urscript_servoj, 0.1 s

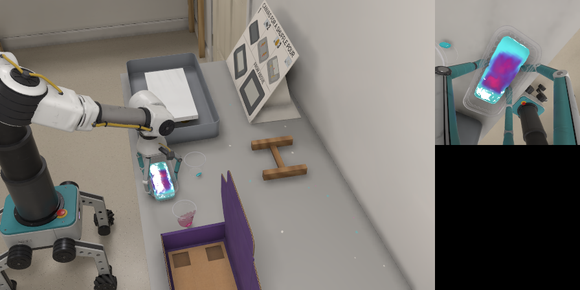R joints 61 57 -95 78 -101 58 20, 485 -348 13, 0 0 -100, -100 -10 0, 72, tips 0 -54 199, 29 22 199, -30 22 199. Torso joints 527. Base. Camera 491 -1323 1044, 14 73 -67, 98 -19 0
servoj([1.0690, 0.9862, -1.6631, 1.3685, -1.7678, 1.0197, 0.3527])
rq_move(151)
set_thumb([0.000, -0.054, 0.199])
set_index([0.029, 0.022, 0.199])
set_middle([-0.030, 0.022, 0.199])
set_torso([0.527])
set_base([0.000, 0.000, 0.0000])

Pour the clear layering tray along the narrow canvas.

servoj([1.0704, 0.9880, -1.6627, 1.3714, -1.7682, 1.0206, 0.3538])
rq_move(171)
set_thumb([0.000, -0.047, 0.200])
set_index([0.030, 0.018, 0.199])
set_middle([-0.031, 0.017, 0.199])
